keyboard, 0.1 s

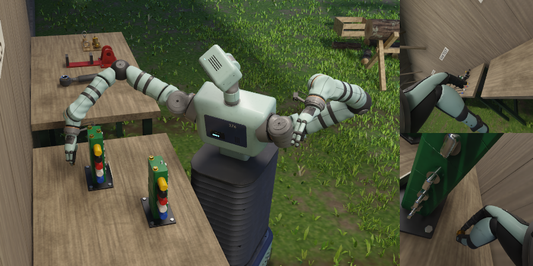R -485 1110 1613, -1 100 0, -13 0 -99, 2, tips 13 28 104, 13 49 106, 5 37 55. L 345 757 1262, -14 94 -30, 43 33 84, 81, tips 13 11 103, 20 -88 105, 5 -90 105. Base. Camera 1157, 2 51 86, 100 -4 0

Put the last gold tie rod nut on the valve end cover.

R> d2 r20 s8 q2 j1 x1
